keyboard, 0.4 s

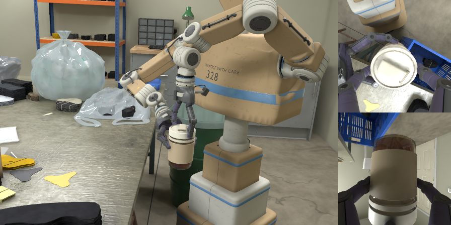R 61 429 1051, 39 35 -85, 91 0 41, 74, tips 0 -47 146, 0 44 147. L 61 376 1046, 0 100 0, 46 0 -89, 81, tips 0 48 146, 0 -49 146. Camera 566, 1 29 96, 100 -5 0

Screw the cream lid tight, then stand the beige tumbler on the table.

R> x15 L> e47 x14
